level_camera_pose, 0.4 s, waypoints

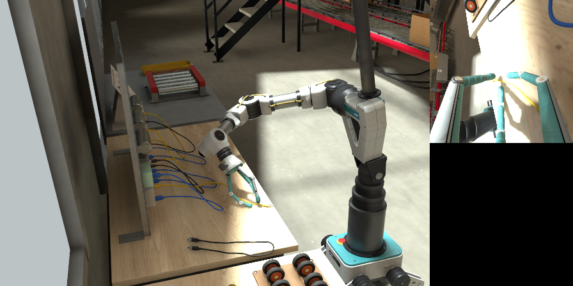R 90 970 1496, 48 68 -56, -44 74 51, 31, tips 0 -23 200, 21 9 199, -19 9 199. Base. Camera 986, -3 43 90, 100 7 0
R523742624548568444456574551031t500500500i500500500m500500500 B500500500

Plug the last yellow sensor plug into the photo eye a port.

R522744624549568445456574551017t500508500i493498500m508498500
